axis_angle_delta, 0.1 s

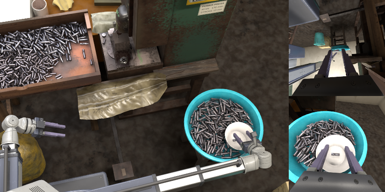R 248 -907 497, 75 -1 -67, -2 -100 0, 53. L 427 -76 538, -14 -86 -50, 99 -16 0, 32. Camera -308 -213 2331, 42 -14 -90, -23 -97 4

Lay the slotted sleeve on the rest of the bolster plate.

right position: 0.1 0.0 -2.1; rotation: 0.01 1.00 0.07 7.6
left position: 0.0 0.0 0.0
